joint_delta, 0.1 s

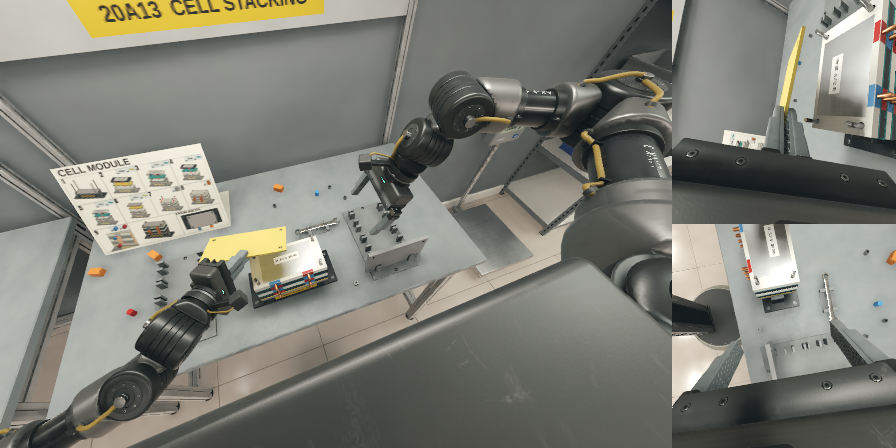R joints 88 56 -88 128 -65 -1 71, 446 -226 1140, 13 42 -90, 99 -2 14, 110. L joints 23 40 -72 135 26 -50 -54, 450 82 1096, 76 -54 -35, -38 7 -92, 3. Torso joints 915. Base. Camera 119 -25 1602, 55 -21 -81, -35 -94 0

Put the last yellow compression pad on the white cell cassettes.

L357373533443646639226497 B500500500
